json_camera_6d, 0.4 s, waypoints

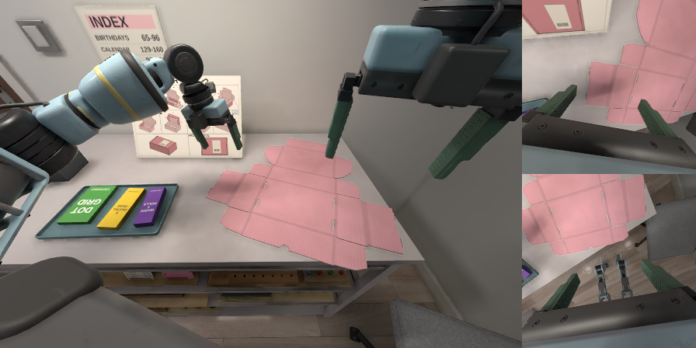R 150 -22 214, 0 74 67, 95 22 -24, 110. L -118 -86 510, 23 71 66, 92 7 -39, 110. Base. Camera 425, 0 -74 -67
{"right": {"position": [0.150, -0.022, 0.214], "rotation": [0.326, -0.635, 0.700, 0.945, 0.219, -0.241], "gripper": 0.110}, "left": {"position": [-0.118, -0.086, 0.510], "rotation": [0.327, -0.700, 0.635, 0.916, 0.070, -0.395], "gripper": 0.110}, "base": [0.000, 0.000, 0.000]}

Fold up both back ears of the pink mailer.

{"right": {"position": [0.150, -0.022, 0.214], "rotation": [0.326, -0.635, 0.700, 0.945, 0.219, -0.241], "gripper": 0.110}, "left": {"position": [-0.062, -0.104, 0.494], "rotation": [0.310, -0.721, 0.620, 0.945, 0.163, -0.282], "gripper": 0.110}, "base": [0.000, 0.000, 0.000]}
